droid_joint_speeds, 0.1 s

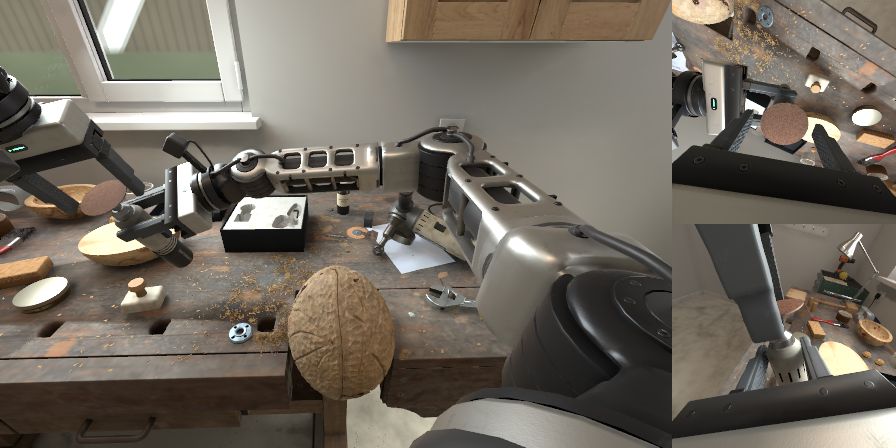R joints 92 52 -97 91 -34 20 -83, 598 -121 214, 55 79 -29, 81 -42 40, 44. L joints 105 -6 -83 41 -80 78 -163, 583 -101 270, 24 -38 -89, 55 81 -20, 82. Torso joints 407. Camera 102 -65 443, 58 -62 -52, -73 -69 0

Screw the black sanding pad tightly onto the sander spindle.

[-0.01, 0.00, 0.01, -0.01, 0.00, 0.01, -0.01, 0.69, 0.19, 0.34, 0.10, 0.44, 0.08, 0.20, 0.17, 0.25, 0.000]
